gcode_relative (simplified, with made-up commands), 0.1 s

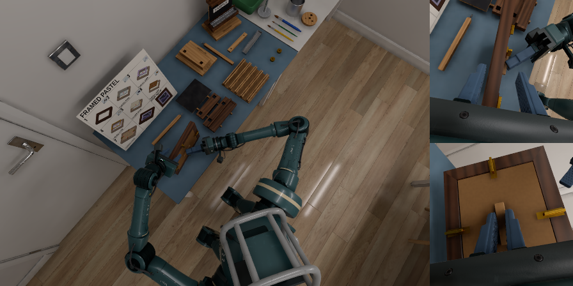R 466 -190 124, 67 74 -5, 10 -2 100, 13. L 489 -133 244, 7 -61 -79, -99 -10 -1, 44. Base. Camera 250 -77 1154, 13 -20 -97, -84 -55 0

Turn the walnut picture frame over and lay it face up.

T1 G91 G1 X-0.6 Y-0.2 Z-0.2 A0.2 B-1.0 C0.5 S0.1
T2 G91 G1 X-1.6 Y-1.6 Z0.2
